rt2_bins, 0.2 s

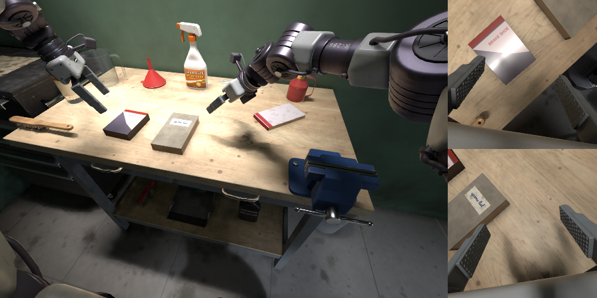R 684 155 1012, 31 59 -74, 87 -49 -2, 104. L 554 497 1055, 18 -29 -94, -84 -54 0, 104. Camera 135 22 1358, 69 16 -71, 23 -97 0

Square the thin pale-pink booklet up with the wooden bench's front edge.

0 149 92 128 121 132 115 0 128 128 128 128 128 128 0
